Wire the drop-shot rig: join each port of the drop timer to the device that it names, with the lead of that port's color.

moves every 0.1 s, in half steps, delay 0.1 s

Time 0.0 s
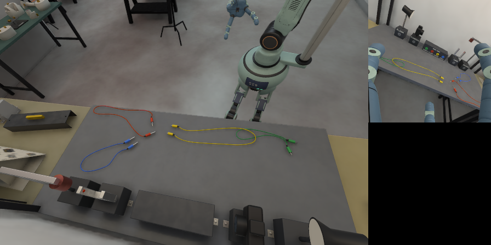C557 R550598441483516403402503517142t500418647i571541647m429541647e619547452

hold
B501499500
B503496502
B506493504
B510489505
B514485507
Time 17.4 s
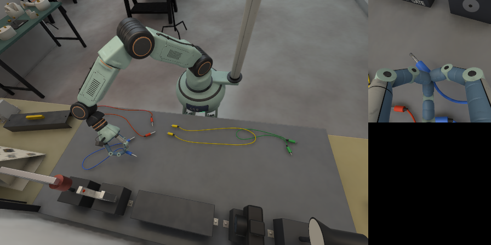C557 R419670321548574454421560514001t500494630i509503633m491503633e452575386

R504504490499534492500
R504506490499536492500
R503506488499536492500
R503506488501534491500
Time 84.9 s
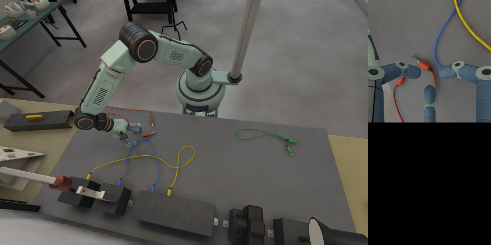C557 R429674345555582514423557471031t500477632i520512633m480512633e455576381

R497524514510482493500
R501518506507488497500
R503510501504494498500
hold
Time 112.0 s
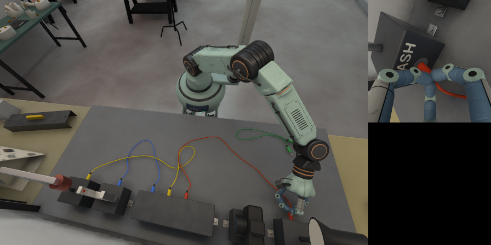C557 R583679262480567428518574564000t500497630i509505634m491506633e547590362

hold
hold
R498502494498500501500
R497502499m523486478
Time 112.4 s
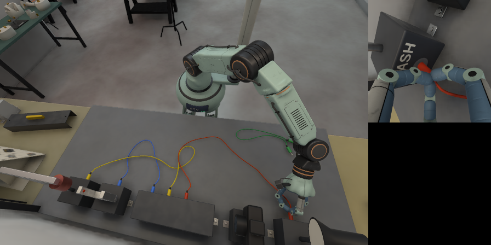C557 R583679262480567428518575564000t500496630i509505634m492506633e547590362

R498502501t500505494i483491483m516490485
R499500503t500491501i498500493m501499495
R499498503t500484503i509507498m490506499
R500496504t500483504i511509499m488508500
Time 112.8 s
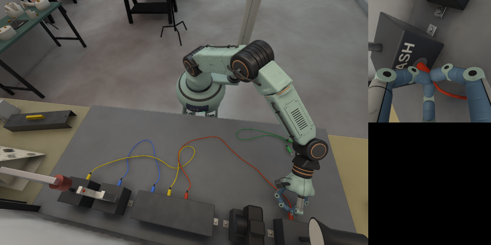C557 R583679262480566428518575564003t500492630i510504632m490504632e547590362

Rt500489502i512508502m488508502
Ri506503501m495504501
Ri502501500m499501500
hold
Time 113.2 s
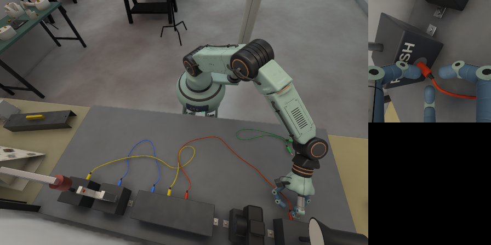C557 R583678263480566428518575563031t500477633i521512632m479512633e546589363

Ri499500500
hold
hold
R503500501
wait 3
R500494504
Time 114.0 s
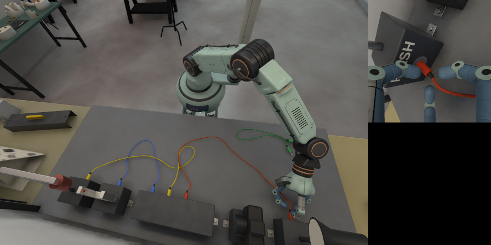C557 R583678263480566428518575563030t500477633i520512632m480512632e547589363

R502484510
R503470518
R505462528
R509456542501498497500
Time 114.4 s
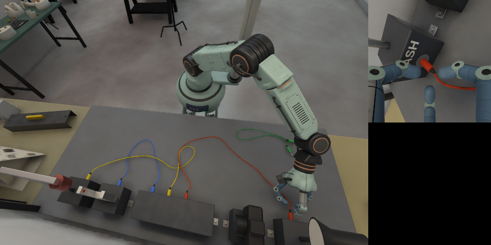C557 R584674266480566427518575563030t500477633i520512632m480512632e546586365

R515454557503496497500
R523464575505496496500
R529476588505494496500
R531488593507492497500
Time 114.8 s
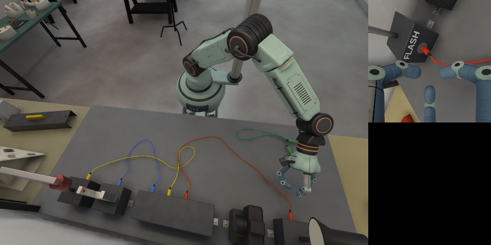C557 R588665280485568428518573565030t500477633i520512632m480512632e544576373

R532496595507492497500
R532502597509492496500
R532508595509492496500
R534514596510492498500
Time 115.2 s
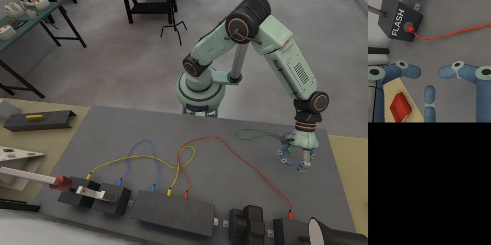C557 R595664301491572431516569570030t500477633i520512632m480512632e542567382

R534520594509492501500
R533526593509492501500
R530532587509490501500
R527538573510490502500
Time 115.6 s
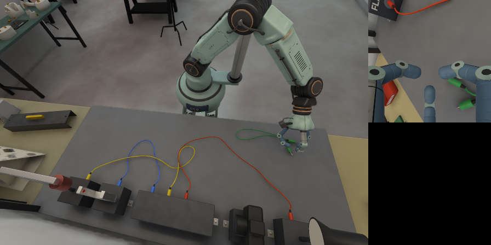C557 R602669322495576435511565575030t500477633i520512632m480512632e544564389

R523540553508494503500
R515540531506498504500
R507534512504500505500
R503520503
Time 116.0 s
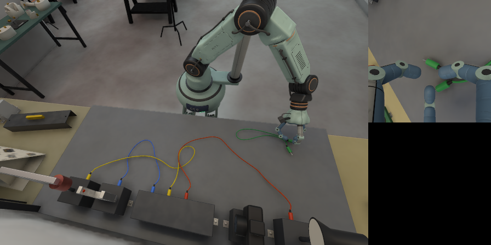C557 R606677332496578438506562578030t500477633i520512632m480512632e550566391

hold
hold
hold
R498504479
R498508460
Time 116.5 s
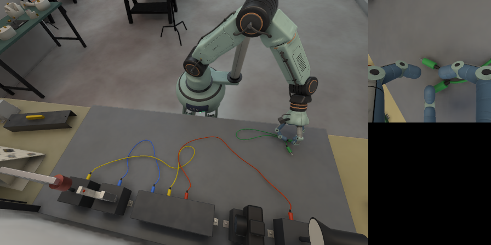C557 R606679332495579439506562579030t500477633i520512632m480512632e551567391

R500508454
R499508457
R500516474
R501526491
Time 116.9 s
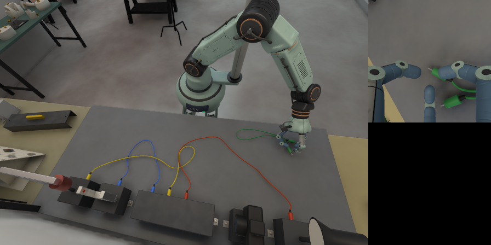C557 R606681323495579439506561579030t500477633i520512632m480512632e552570386

R502528499
R501520502
R497512512
R496504521t500505499i496498500m504498500
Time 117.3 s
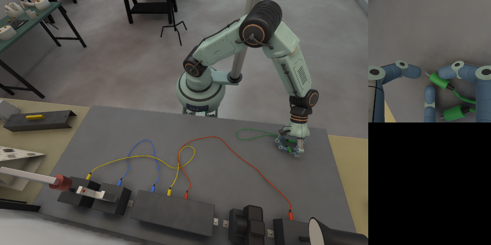C557 R606686322495579439506561579030t500477633i520512632m480512632e554573384

R494504527t500505500
R495502524i496499501m504499501
R496504517t500503500i496499500m504499500
Rt500504500i496499501m504498501
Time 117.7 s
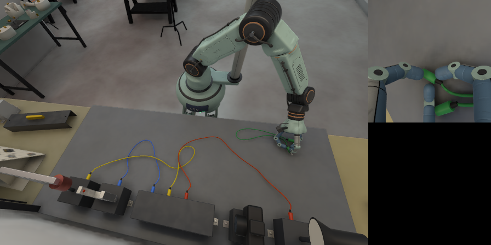C557 R605686327495579439506562579021t500482633i516508632m483509632e554571386

R501504502i496499500m505499500
R500506500t500504500i496499500m505499500
R500508500t500504500i495499500m505499500
R499510498t500499500i496499500m505499500
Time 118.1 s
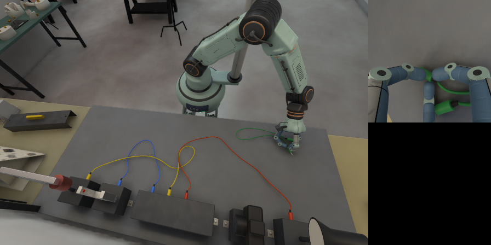C557 R605687328495579439506561579012t500486633i512506632m487506633e554571387

R499512498t500503497i496499497m505499496
Rt500504497i495499497m505499496
hold
hold
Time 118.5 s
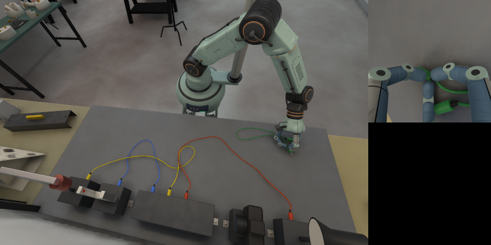C557 R605687328495579439506562579010t500486631i512504632m488504632e554572386

hold
R499508498
R499506498
R499504498
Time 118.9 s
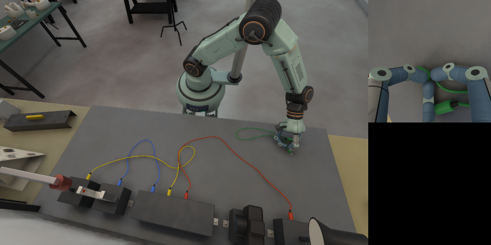C557 R605687328495579439506561579008t500488630i511504632m488504632e554571387

R499502498
R499500498t500502500i494499496m506499496
hold
R499498498t500502499i493498495m508497495
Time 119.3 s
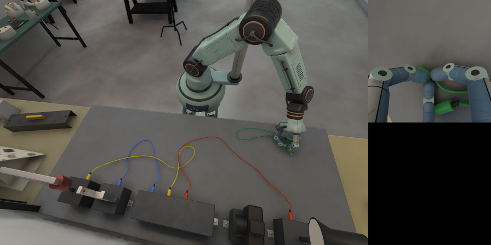C557 R605687328495579439506561579008t500489630i511504632m488505632e554571387

Rt500503499i492497495m509497495
Ri491497494m509496494
R500496500t500503499i491497494m508496495
R500492500t500503499m509496494
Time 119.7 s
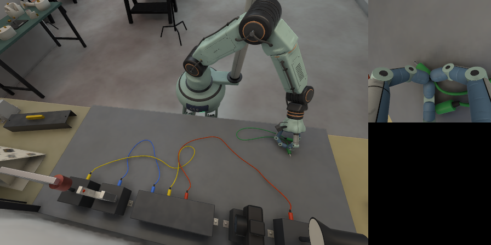C557 R605687328495579439506562579005t500490629i510504632m490505631e554571387

R500486500t500504499i490496493m510496494
R500480500i489496493m510496493
R501474502t500504499i488495492m511496493
R500468500t500505498i487495491m512495492
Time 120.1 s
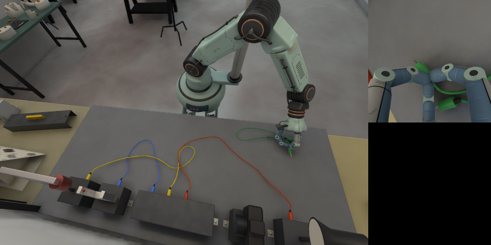C557 R605684328495579439506562579002t500493629i509503632m491503631e552570387

R500466500t500506497i486494489m513494490
R500466500m514494489
R500478500t500507496i484493488m515493489
Ri484493487m516493488
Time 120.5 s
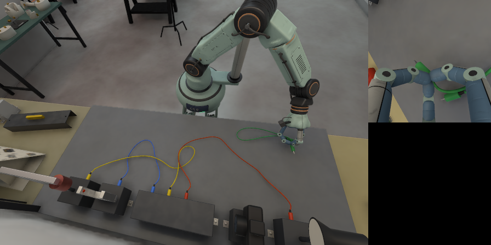C557 R605676328495579439506562579001t500493629i509503632m491503632e549566390

Rt500508495i483492486m516492487
Rt500509494i482492485m517492486
Ri481491484m518492485
R499498498t500510493i481491483m519491484
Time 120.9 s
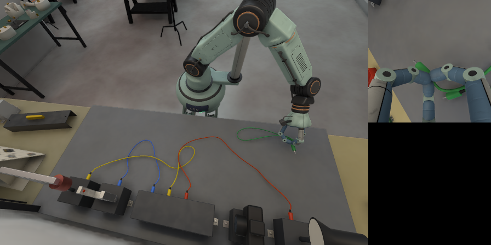C557 R605676328495579439506562579001t500494630i509503633m491503632e549566390

R488484492499502498500
R474470485498502496500t500511492i480490481m520490482
R453470470497504497500
R432478457497506499500t500512492i478490480m521490481
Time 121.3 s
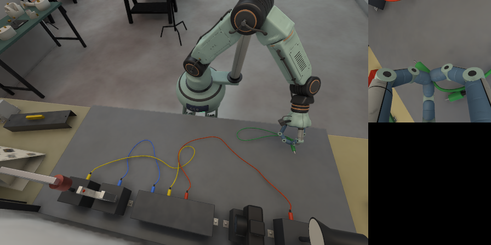C557 R602672326496579438508562578001t500494630i509503633m491503633e545564390

R422486448497506499500t500512491i478489479m522489480
R417494444498506501500
R417500442499506503500t500513490i477488477m523488478
R417504442497506503500
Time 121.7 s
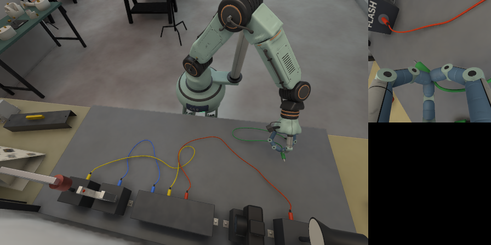C557 R586669315494578437512563577001t500494630i509503633m491503633e536560388

R418506439496506502500
R420508438498506501500
R421512436499506503500
R424516432497506503500
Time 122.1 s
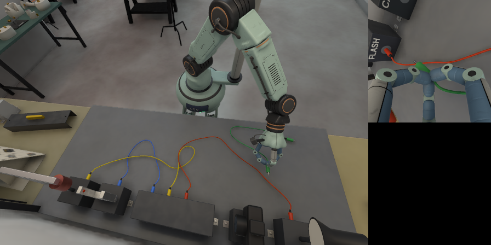C557 R568670302490577436514564575001t500494630i509503634m491503633e529560384

R430518432496506502500
R432522431496506502500
R445522436
R458522442498504501500
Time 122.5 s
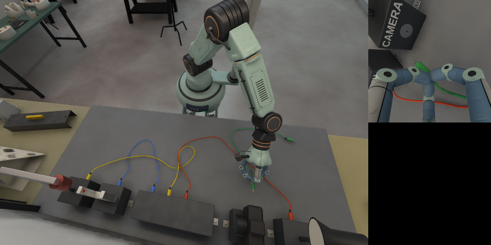C557 R552674286486575436517566574001t500494630i509503634m491503633e525564376

R474518454496504502500
R487514469
R493506483
hold
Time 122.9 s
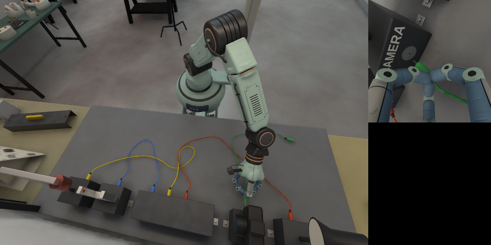C557 R545679276484574435518567572001t500494630i509503634m491503633e524570370

hold
hold
R501500497
R499500494
R496500491500502500500
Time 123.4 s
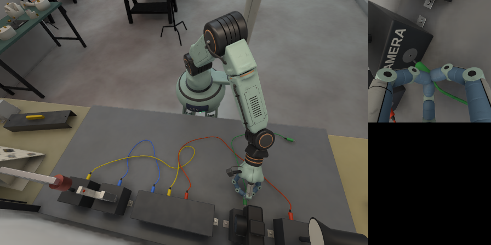C557 R545679275484574435518567572001t500494630i509503634m491503633e524570369

R495500489
R495500489
R497500488
R497500488
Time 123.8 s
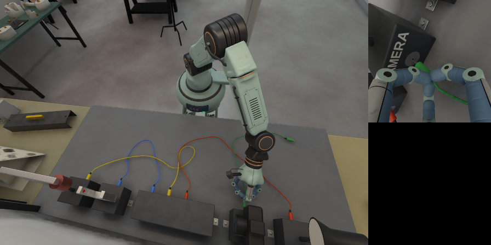C557 R544679273484574435518567572001t500494630i509503634m491503633e524571368

R497500488
R498500490
R497500488
R497500488
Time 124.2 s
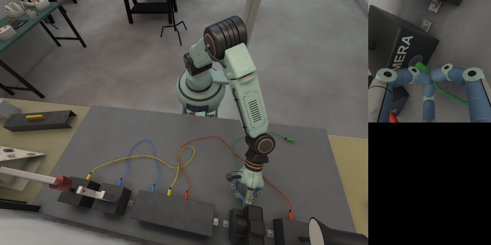C557 R544679271484574435518567572001t500494630i509503634m491504633e524572367

R498500486
R498500486
R496500486
R497500482
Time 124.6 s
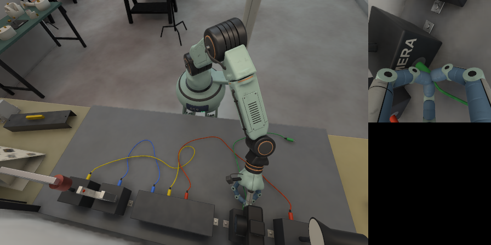C557 R544679269484574435518567572000t500495630i509504634m491504633e524573366

R495502478500500500500
R495502474i476487477
R494502470
R493502468
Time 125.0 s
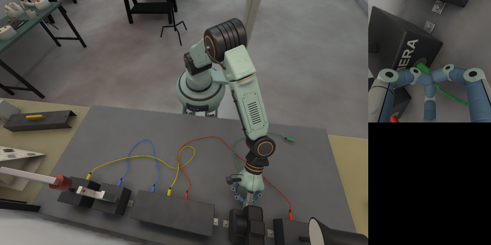C557 R544679268484575436518566573001t500497629i509506633m491506632e524573366

R500504494500500500500
Rt500509492m523484479
hold
hold
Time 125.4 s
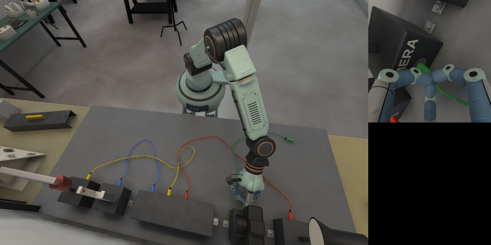C557 R544679268484575436518566573000t500497629i509506633m491506632e524573366

hold
hold
R498502496
R499502498i477486477m523486479
R500502500t500504495i484490484m516490485
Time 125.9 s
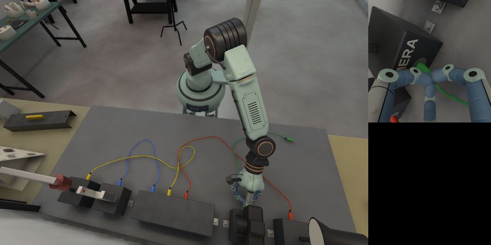C557 R544679269484575436518566573000t500496629i509505634m491506633e524573366

R499500503t500491500i498499494m501499495
Rt500483504i510506498m490506499
R501498502t500483504i512509500m488508501
R502498504t500488503i512508502m488508502
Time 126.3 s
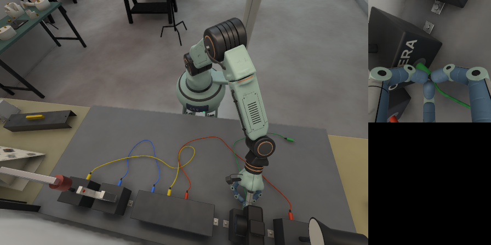C557 R543679269484575436518566573014t500484631i513507631m487507631e524573366

Rt500495501i505503501m495503501
Rt500497500
Rt500497500m501500500
R500496500
R501490502
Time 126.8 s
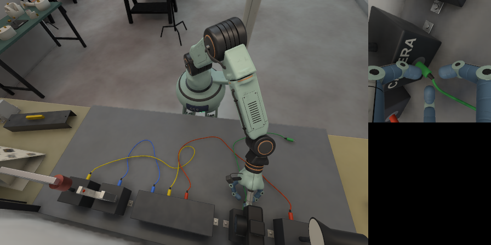C557 R544679269484575435518567572030t500478632i521512632m479512632e524572367

R501484506t500497501
R502472514
R506462524t500500501
R516454537502490499500t500502500
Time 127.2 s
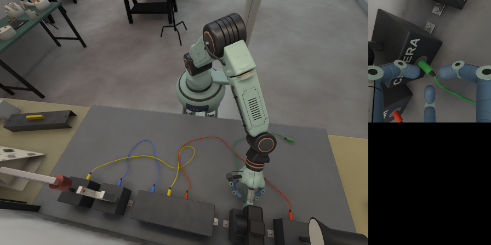C557 R544675271484575435518567572032t500475633i521512632m480512632e523570369

R527456547504478498500
R539464557506470499500
R546476563509466501500
R548486562509466501500
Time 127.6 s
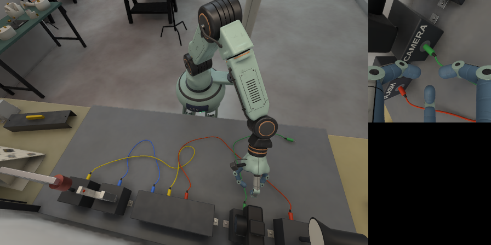C557 R550666281493576435508565576031t500477633i521512632m480512632e520561379

R545494561506466499500
R544498557506464499500
R546500557506462499500
R545502555504464498500
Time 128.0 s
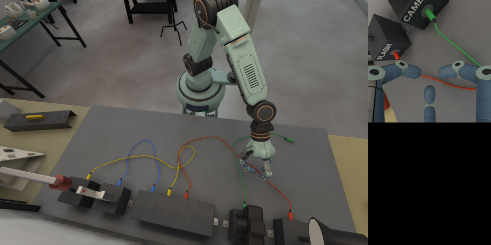C557 R560663294510579440487561578031t500477633i521512632m480512632e518556387

R543504556504464498500
R542506554504464498500
R544506553502464499500
R545510555499464498500
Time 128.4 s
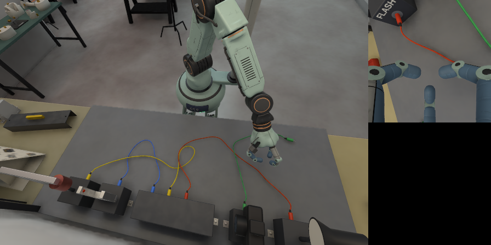C557 R570664306526580446467559573031t500477633i521512632m480512632e516554392

R545512555498464496500
R547514554498464496500
R548516556498464496500
R550518557497464497500
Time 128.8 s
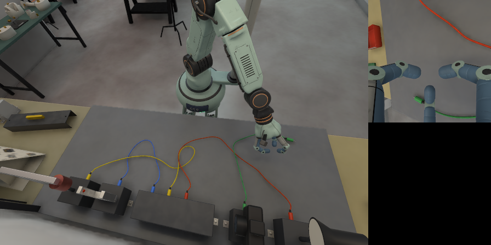C557 R581665318540579454449561561031t500477633i521512632m480512632e516553394

R552520556497464497500
R553524558496466495500
R555528557496466495500
R552534550497470497500
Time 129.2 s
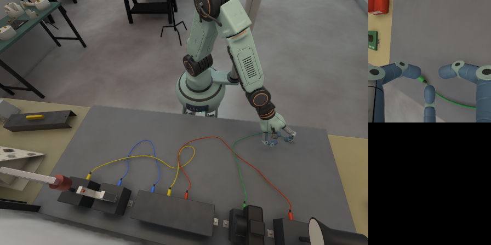C557 R592669331553577465437564544030t500477633i521512632m480512632e519554393

R545536540499474498500
R534534525499482498500
R523528512499488498500
R511516506
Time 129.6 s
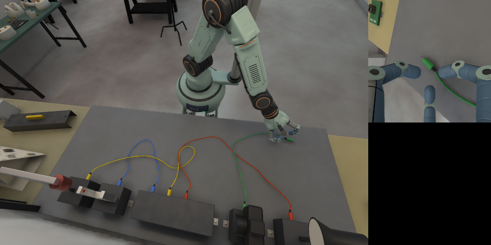C557 R602676340560576474431566530030t500477633i521512632m480512632e526557388

hold
hold
hold
R514512496502506506500
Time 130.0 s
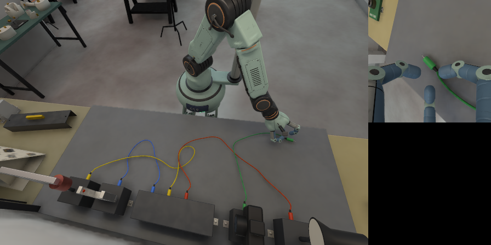C557 R604678341561575476430566528030t500477633i521512632m480512632e527558386

R527522493505508511500t500505500i496498500m504497500
R527526493503506507500
R517526493501502502500t500504500i496498500m504497500
R507520495t500504500i496498500m504498500
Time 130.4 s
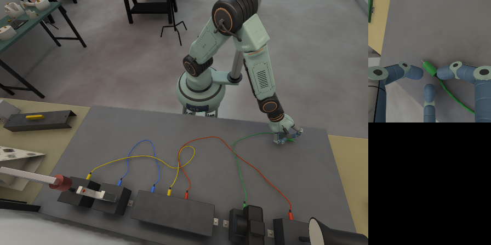C557 R608683340556579475428562532023t500481633i517510632m483510632e532561385

R503514497t500504500i496498500m504498500
R502510499t500504500i496498500m504498500
R500510500t500504500i496498500m504498500
R500508500t500505500i496497500m504498500
